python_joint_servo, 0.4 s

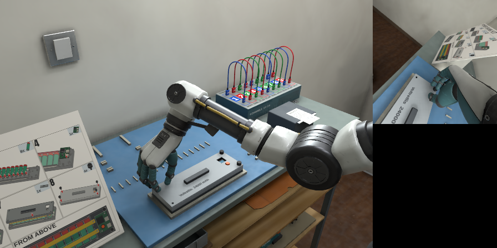R joints 43 2 63 36 -91 -66, 587 -149 62, 1 0 -100, 34 94 0, 15, tips 15 31 125, 21 63 125, 4 60 120, -13 64 122, -28 66 109. Torso joints 430. Base. Camera 220 334 595, 45 -73 -51, -86 -51 -1
arm.servo_j([0.745, 0.041, 1.096, 0.637, -1.590, -1.156])
arm.gripper.move(0.015)
arm.move_thumb(0.015, 0.031, 0.125)
arm.move_index(0.021, 0.063, 0.125)
arm.move_middle(0.004, 0.060, 0.120)
arm.move_ring(-0.013, 0.064, 0.122)
arm.move_little(-0.028, 0.066, 0.109)
torso.move(0.430)
base.move(0.000, 0.000, 0.000)

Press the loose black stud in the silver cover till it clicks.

arm.servo_j([0.746, 0.045, 1.150, 0.639, -1.639, -1.113])
arm.gripper.move(0.019)
arm.move_thumb(0.015, 0.030, 0.125)
arm.move_middle(0.004, 0.066, 0.130)
base.move(0.000, 0.000, -0.001)
